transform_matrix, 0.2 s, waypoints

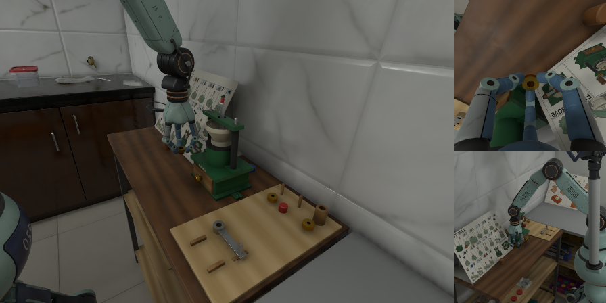R 447 129 72, 0 0 -100, 97 26 0, 24, tips 0 -19 146, 18 10 146, -17 10 146. Base. Camera 196 -485 394, 51 73 -45, 83 -55 4
matrix: -0.261 0.965 0.001 0.447 0.965 0.261 -0.002 0.129 -0.002 0.001 -1.000 0.072; gripper: 0.024; thumb: 0.000 -0.019 0.146; index: 0.018 0.010 0.146; middle: -0.017 0.010 0.146
base: 0.000 0.000 0.000

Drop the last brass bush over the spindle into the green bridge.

matrix: -0.261 0.965 -0.002 0.450 0.965 0.261 -0.003 0.123 -0.002 -0.002 -1.000 0.171; gripper: 0.009; thumb: 0.000 -0.002 0.138; index: -0.004 -0.002 0.134; middle: 0.004 -0.003 0.134
